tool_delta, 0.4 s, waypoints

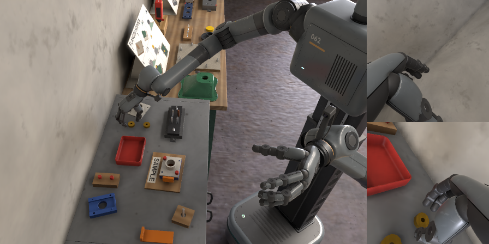R -211 955 941, -2 100 0, -90 -1 -43, 42, tips 17 18 123, 26 75 125, 6 76 125, -13 41 60. L 172 534 391, -100 7 4, 5 13 99, 96, tips 17 13 122, 29 -106 123, 6 -107 125, -18 -107 121. Base. Camera 1890, 1 71 70, 100 -1 0

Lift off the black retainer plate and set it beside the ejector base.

R511467442501500512517t500492500i501509500m500508500r500499506 L500500499 B500500500
